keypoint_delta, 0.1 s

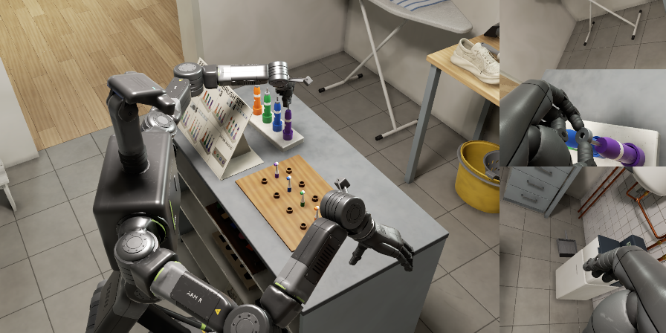R 271 1009 763, 0 100 0, 100 0 4, 96, tips 15 -12 123, 21 106 124, 4 106 125, -13 107 122, -28 104 102. L 112 1205 1645, 0 100 0, -27 0 -96, 5, tips 17 -32 107, 18 -60 108, 6 -45 64, -10 -42 58, -22 -41 52. Base. Camera 1398, -2 68 73, 100 3 0

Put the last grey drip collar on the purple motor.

R500500500500500501500500501 L499502500501500505498500494t501498498i500505498m500500501r500500500l500500500 B500500500
